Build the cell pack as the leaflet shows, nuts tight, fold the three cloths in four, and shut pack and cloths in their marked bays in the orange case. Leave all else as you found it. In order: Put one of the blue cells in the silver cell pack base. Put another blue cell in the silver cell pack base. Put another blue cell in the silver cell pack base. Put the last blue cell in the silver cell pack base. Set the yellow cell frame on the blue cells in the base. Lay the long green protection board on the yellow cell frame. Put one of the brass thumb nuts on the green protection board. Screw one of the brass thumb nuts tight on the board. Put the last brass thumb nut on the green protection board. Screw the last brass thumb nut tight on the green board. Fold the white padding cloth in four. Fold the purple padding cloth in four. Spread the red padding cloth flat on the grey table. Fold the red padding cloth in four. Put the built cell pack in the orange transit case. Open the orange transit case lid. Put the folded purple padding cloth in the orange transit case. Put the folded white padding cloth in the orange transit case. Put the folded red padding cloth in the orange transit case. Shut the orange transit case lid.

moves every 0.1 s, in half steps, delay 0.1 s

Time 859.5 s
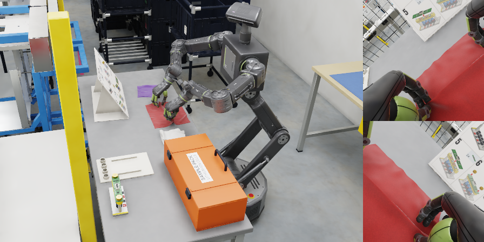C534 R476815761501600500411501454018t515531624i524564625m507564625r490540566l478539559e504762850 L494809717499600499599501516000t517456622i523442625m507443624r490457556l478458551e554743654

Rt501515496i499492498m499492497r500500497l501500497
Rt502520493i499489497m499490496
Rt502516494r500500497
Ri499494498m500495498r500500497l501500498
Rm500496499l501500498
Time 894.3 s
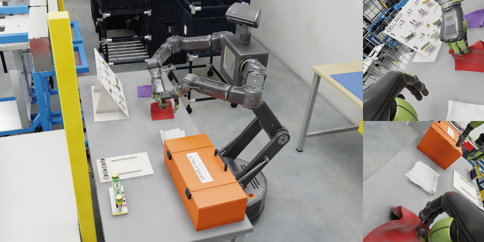C534 R479796735500600501524501403000t516542623i523558624m506557624r490543556l478542551e495748829 L492770680496600502586504450044t515483624i524423625m506424625r490460566l478461559e584728640

R507470481m500492496
R508472479
R508470479
R506470479
R507474481
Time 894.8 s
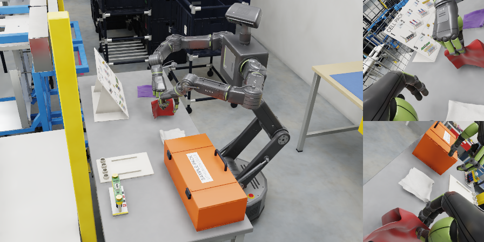C534 R480788729500600501524501403000t516543623i523558624m507557624r490543556l478542551e495744824 L492770680496600502586504450044t515483624i524423625m506424625r490460566l478461559e584728640

R508478485
R505482490
R503488495
hold
hold
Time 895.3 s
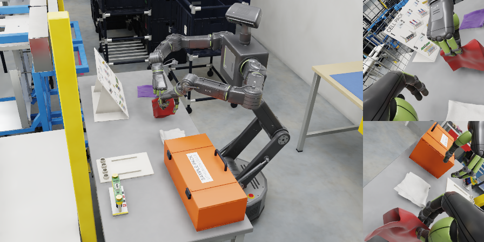C534 R481784725500600501524501403000t516543623i523558624m507557624r490543556l478542551e495741820 L492770680496600502586504450044t515483624i524423625m506424625r490460566l478461559e584728640

R502498501
hold
hold
hold
hold
